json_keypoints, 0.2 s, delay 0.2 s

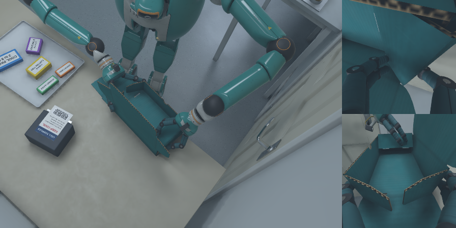R 452 73 890, 45 83 -34, 88 -47 3, 126, tips 0 -90 135, 12 86 138, -12 83 140. L 565 255 905, 46 -48 -75, 41 86 -30, 46, tips 0 36 145, 12 -28 147, -12 -27 147. Base. Camera 992 248 1963, -45 0 -89, -34 93 17
{"right": {"points": [398.7, -26.7, 931.0, 387.5, 106.8, 888.5, 516.8, 38.8, 892.3], "thumb": [0.0, -90.4, 135.0], "index": [11.5, 86.2, 138.1], "middle": [-11.5, 83.4, 140.4]}, "left": {"points": [510.1, 312.6, 995.0, 578.7, 283.7, 895.1, 551.2, 226.5, 914.9], "thumb": [0.0, 36.3, 145.2], "index": [11.5, -27.8, 146.6], "middle": [-11.5, -26.6, 146.8]}, "base": [0.0, 0.0, 0.000]}

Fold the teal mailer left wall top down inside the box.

{"right": {"points": [398.9, -26.4, 931.5, 388.1, 107.0, 888.8, 517.2, 38.8, 893.0], "thumb": [0.0, -84.4, 139.0], "index": [11.5, 78.6, 142.6], "middle": [-11.5, 78.9, 142.9]}, "left": {"points": [499.5, 290.8, 980.6, 580.1, 286.8, 886.1, 552.4, 228.7, 886.9], "thumb": [0.0, 35.6, 145.4], "index": [11.5, -30.7, 146.6], "middle": [-11.5, -19.0, 146.8]}, "base": [0.0, 0.1, 0.000]}
